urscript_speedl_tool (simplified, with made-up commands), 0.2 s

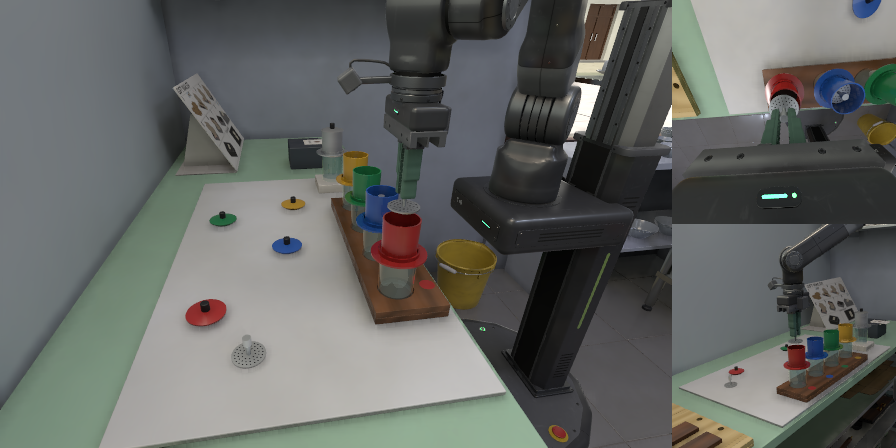R 102 196 493, 0 100 0, -17 0 99, 10. Base. Camera 409, 0 46 89, 100 -1 0

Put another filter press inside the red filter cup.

speedl(in_tool([-0.001, 0.005, 0.023, 0.00, 0.00, 0.00]), a=5)
rq_move(253)
set_base([0.000, 0.000, 0.00])
